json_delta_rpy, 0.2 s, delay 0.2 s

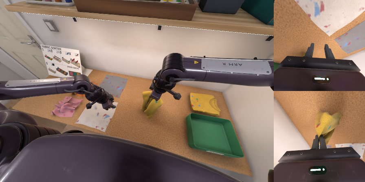R 460 -5 244, 32 10 -94, -92 26 -29, 4. L 377 262 131, 26 -17 -95, 75 65 9, 36. Base. Camera 126 21 711, 57 15 -81, 26 -97 0

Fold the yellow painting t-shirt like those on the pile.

{"right": {"position": {"x": 13.6, "y": -17.8, "z": 7.5}, "rotation": {"roll": -1.0, "pitch": -2.6, "yaw": -4.5}, "grip": 0.02}}
